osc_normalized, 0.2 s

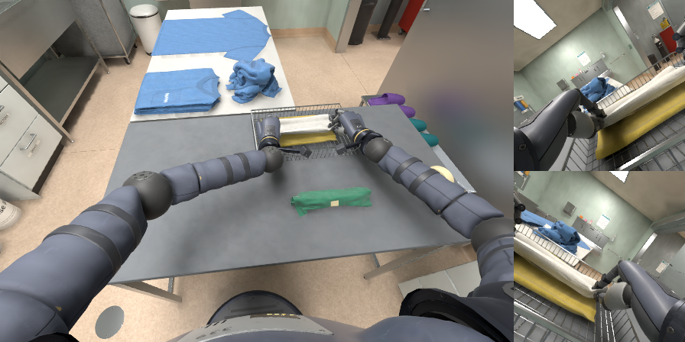R 685 -345 890, 59 13 -79, 80 6 60, 4, tips 12 43 123, 22 54 127, 4 71 123, -12 53 120, -28 58 110. L 683 -125 891, 59 -12 -80, -80 5 -60, 1, tips 12 -46 123, 23 -54 127, 4 -70 124, -13 -54 121, -28 -59 109. Base. Head -6 54. Camera 123 -8 1443, 58 -6 -81, -10 -99 0

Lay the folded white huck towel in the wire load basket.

[-0.015, 0.001, -0.020, -0.002, 0.036, 0.000, 1.00, 0.000, 0.000, 0.000, 0.000, 0.000, 0.000, 0.000, 0.000, 0.000, 0.000, 0.000, 0.000, 0.000, 0.000, 0.000, -0.016, -0.005, -0.018, 0.003, 0.033, 0.000, 1.00, 0.000, 0.000, 0.000, 0.000, 0.000, 0.000, 0.000, 0.000, 0.000, 0.000, 0.000, 0.000, 0.000, 0.000, 0.000, 0.000, 0.000, 0.000, 0.000, 0.000]
